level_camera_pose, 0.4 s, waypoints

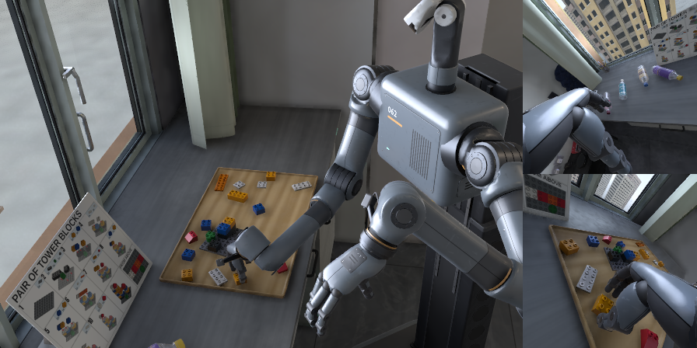R -147 1203 1220, -1 100 -1, -34 1 94, 40, tips 17 18 123, 26 75 125, 6 74 125, -13 40 66. L 89 817 732, 0 100 0, 91 0 42, 96, tips 17 13 122, 29 -106 123, 6 -107 125, -18 -107 121. Base. Camera 1240, -4 58 82, 100 7 0
R463801555499600499466501594040t500500500i500500500m500500500r500500500 L522704433500600500591500542096t500500500i500500500m500500500r500500500 B500500500

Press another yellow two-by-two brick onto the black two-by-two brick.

R463804555499600499466501594026t500506500i499490500m500491500
